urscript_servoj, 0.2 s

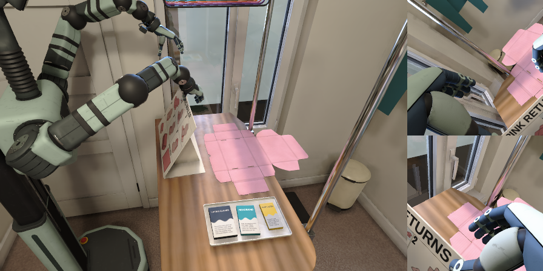R joints 118 0 65 64 43 -16 -4, 613 101 1147, -14 48 -87, 99 5 -14, 43, tips 13 12 104, 18 67 105, 3 67 105, -10 68 102. L joints 151 33 52 80 61 -26 -50, 570 229 1318, 7 -1 -100, -98 20 -7, 81, tips 13 10 103, 18 -89 104, 3 -89 105, -11 -90 102. Torso joints 809. Base. Camera 298 -802 1661, 31 73 -60, 92 -38 1
servoj([2.0528, 0.0085, 1.1335, 1.1086, 0.7441, -0.2813, -0.0696]) # right
rq_move(119) # right
set_thumb([0.013, 0.012, 0.104]) # right
set_index([0.018, 0.067, 0.105]) # right
set_middle([0.003, 0.067, 0.105]) # right
set_ring([-0.010, 0.068, 0.102]) # right
servoj([2.6340, 0.5779, 0.9160, 1.4048, 1.0598, -0.4480, -0.8787]) # left
rq_move(0) # left
set_thumb([0.013, 0.010, 0.103]) # left
set_index([0.018, -0.089, 0.104]) # left
set_middle([0.003, -0.089, 0.105]) # left
set_ring([-0.011, -0.090, 0.102]) # left
set_torso([0.809])
set_base([0.000, 0.000, 0.0000])

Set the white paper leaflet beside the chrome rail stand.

servoj([2.0236, 0.0198, 1.1351, 1.1832, 0.7239, -0.2024, -0.0375]) # right
rq_move(150) # right
set_thumb([0.013, 0.017, 0.104]) # right
set_index([0.018, 0.063, 0.105]) # right
set_middle([0.003, 0.062, 0.105]) # right
set_ring([-0.010, 0.063, 0.102]) # right
servoj([2.6360, 0.5790, 0.9169, 1.4077, 1.0608, -0.4473, -0.8771]) # left
set_base([0.000, 0.000, -0.0001])
